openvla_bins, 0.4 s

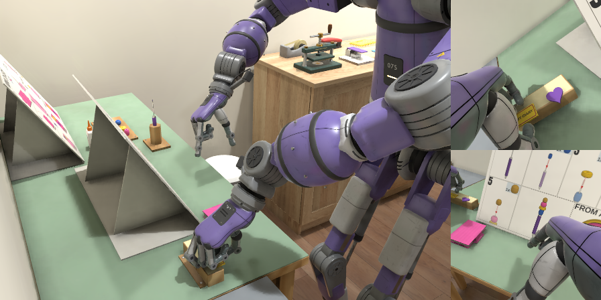R -27 -9 1122, 21 97 15, -85 26 -47, 62, tips 15 -6 124, 15 99 126, 6 43 74, -10 40 66. L -19 216 827, 1 88 47, 86 -24 44, 19, tips 17 -23 107, 17 -71 107, 6 -43 74, -10 -40 66. Base. Camera 1385, -1 -88 -47

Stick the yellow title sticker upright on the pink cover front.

128 128 128 128 128 128 165 128 128 128 128 128 128 128 128 128 128 128 128 128 128 128 128 128 128 34 128 123 128 129 133 128 128 128 128 128 128 128 128 128 128
